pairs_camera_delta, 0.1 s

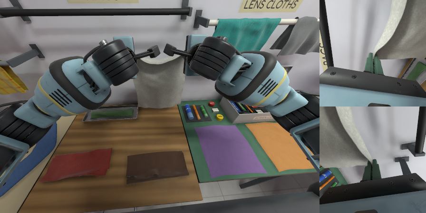R 100 -203 422, -6 -48 87, -1 -88 -48, 2. L -108 -190 410, -9 -48 87, 1 87 48, 2. Base. Head -5 45. Camera 1314, 0 -71 -71

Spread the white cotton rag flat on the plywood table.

R: position x=+1 y=-14 z=+12 rotation rx=-5.0 ry=+0.0 rz=-0.7 grip=-1 | L: position x=+1 y=-14 z=+13 rotation rx=-5.0 ry=+0.4 rz=-0.4 grip=-2 | base forward=+0 left=+0 turn_left=+0.0
